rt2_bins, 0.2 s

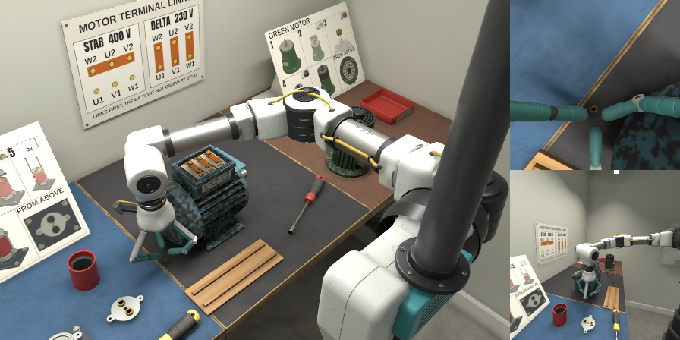R 545 50 12, 2 -10 -100, 17 -98 10, 19, tips 0 -16 167, 13 8 167, -13 9 167. Base. Camera -134 443 947, 54 -54 -65, -67 -74 5

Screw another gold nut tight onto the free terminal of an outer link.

0 129 126 120 120 117 155 227 128 128 128 128 128 128 128 128 128 128 128 128
